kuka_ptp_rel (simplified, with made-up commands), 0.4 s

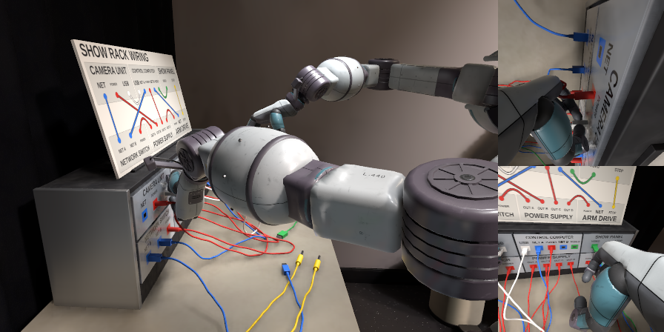R joints 131 66 -103 119 56 -63 99, 748 -264 1048, 19 35 -92, 89 -46 1, 17, tips 24 32 133, 25 84 135, 9 54 93. L joints 103 29 -77 76 91 -49 168, 959 -36 983, 57 -81 -13, 17 -4 98, 0, tips 24 -43 133, 27 -72 135, 9 -54 87. Torso joints 423. Base. Camera 691 763 1275, 9 -96 -26, -100 -9 -1

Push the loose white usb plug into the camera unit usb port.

R: PTP_REL {A1 -10.33, A2 0.97, A3 -2.21, A4 6.66, A5 -17.16, A6 0.75, A7 18.17}
R: GRIP(18.6)
R: SET_index({index_x 0.5, index_y 1.0, index_z -0.1})
L: PTP_REL {A1 -0.22, A2 -0.43, A3 0.36, A4 -1.86, A5 2.29, A6 -1.51, A7 -3.64}
L: GRIP(8.8)
L: SET_thumb({thumb_x 0.5, thumb_y 3.1, thumb_z -0.1})
L: SET_index({index_x -0.8, index_y -3.9, index_z -0.1})
L: SET_middle({middle_x 0.0, middle_y -1.5, middle_z 1.0})
SET_torso({t1 3.4})
